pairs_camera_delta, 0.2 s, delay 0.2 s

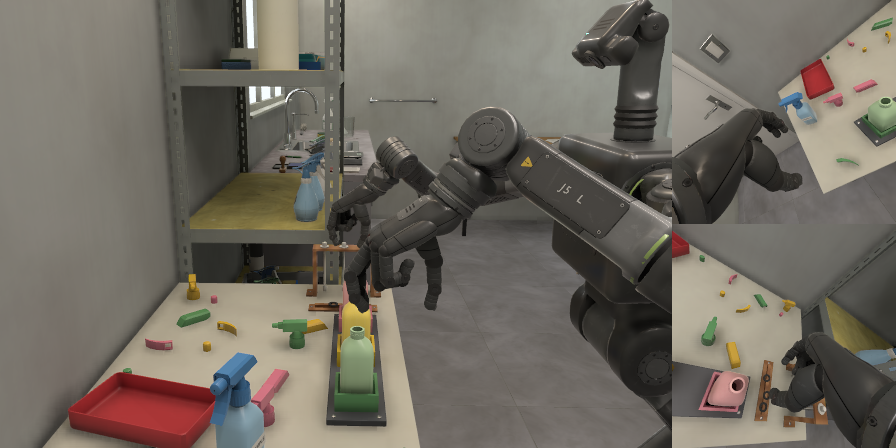R 28 40 1273, 0 97 26, -95 -8 31, 26, tips 15 18 124, 15 76 125, 7 44 74, -10 40 66, -21 39 59. L 76 94 695, 0 96 27, 100 1 -2, 68, tips 15 -5 124, 24 -88 125, 6 -89 125, -10 -40 66, -22 -39 59. Base. Camera 564, 0 -97 -26

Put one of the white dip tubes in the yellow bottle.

R: position x=-6 y=-38 z=+113 rotation rx=-0.2 ry=+10.1 rz=+2.6 grip=-2 thumb thumb_x=+0 thumb_y=+1 thumb_z=+0 index index_x=+0 index_y=-2 index_z=+0 middle middle_x=-1 middle_y=+0 middle_z=+0 ring ring_x=-1 ring_y=+0 ring_z=+0 little little_x=+0 little_y=+0 little_z=+1 | L: position x=+0 y=+0 z=+1 rotation rx=-0.1 ry=+0.0 rz=+0.0 grip=+1 thumb thumb_x=+0 thumb_y=+0 thumb_z=+0 index index_x=+0 index_y=+0 index_z=+0 middle middle_x=+0 middle_y=+0 middle_z=+0 ring ring_x=+0 ring_y=+0 ring_z=+0 little little_x=+0 little_y=+0 little_z=+0 | base forward=+0 left=+0 turn_left=+0.0
